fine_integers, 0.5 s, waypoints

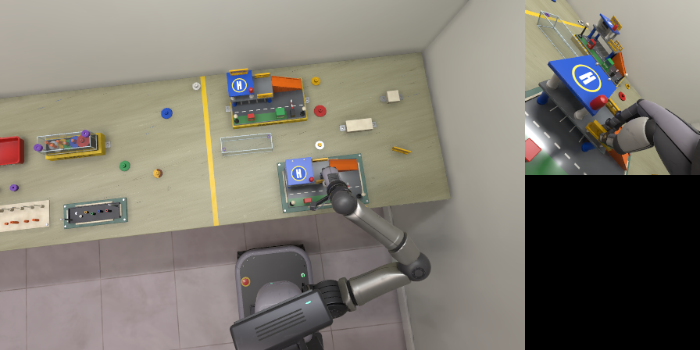R 462 -201 115, 0 1 -100, 100 0 0, 1, tips 13 32 104, 19 45 106, 6 45 105, -8 36 46. Base. Camera 305 27 1319, 16 -1 -99, -11 -99 0
46195,-20142,11473,-22150,-22223,-92,79,1328,3153,10435,1936,4461,10617,646,4524,10521,-844,3599,4641,0,0,0

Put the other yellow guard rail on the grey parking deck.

46131,-20196,11233,-22358,-22227,-577,0,1491,4874,9781,1759,3499,10244,447,3697,10088,-841,3554,4675,0,19,0
